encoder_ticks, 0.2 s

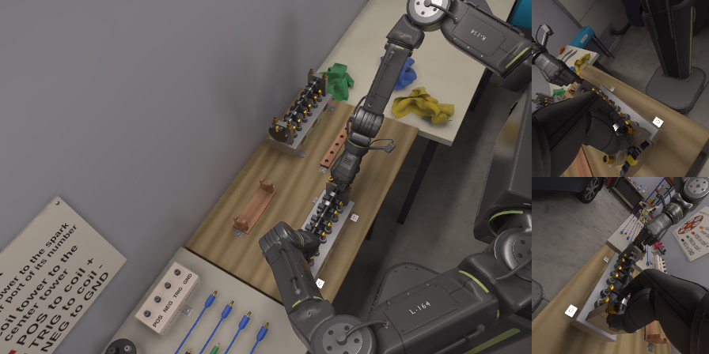R joints 108 22 -142 112 76 -8 17, 421 -22 157, 0 -4 -100, 19 98 -3, 14, tips 13 21 105, 12 58 105, 5 36 62, -8 34 56, -18 33 50. L joints 90 57 -115 101 113 -56 -78, 438 229 158, 7 17 -98, 33 93 18, 7, tips 15 -24 104, 13 -51 105, 5 -37 54, -8 -33 49, -18 -33 45. Torso joints 865. Base. Camera 275 560 1108, 33 -45 -83, -88 -46 -10
3272,2294,438,3319,2912,1956,2242,14,13,21,105,12,58,105,5,36,62,-8,34,56,-18,33,50,3077,2693,736,3201,3337,1408,1160,7,15,-24,104,13,-51,105,5,-37,54,-8,-33,49,-18,-33,45,865,0,0,2048

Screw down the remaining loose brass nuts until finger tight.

3274,2293,436,3320,2914,1957,2241,13,13,21,105,12,57,105,5,36,63,-8,34,55,-18,32,49,3096,2761,696,3265,3287,1575,1443,14,13,-20,104,12,-59,105,5,-36,58,-8,-33,52,-18,-33,47,865,0,0,2048
